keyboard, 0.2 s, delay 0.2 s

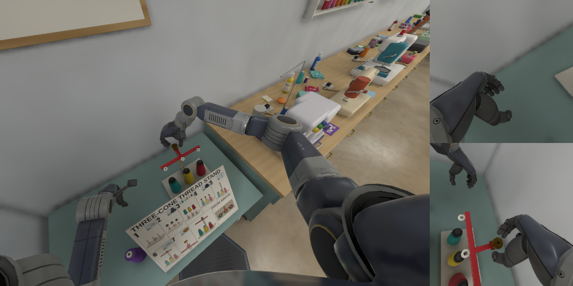R -189 525 408, 0 100 0, -100 0 7, 40, tips 15 19 124, 24 74 125, 7 74 126, -10 40 66, -21 39 59. L -400 636 198, 0 100 0, 70 0 -72, 50, tips 15 -15 124, 21 -79 126, 4 -79 125, -12 -80 122, -27 -82 109. Base. Camera 823, 0 78 62, 100 0 0

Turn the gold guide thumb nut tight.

R> a1 w1 q9
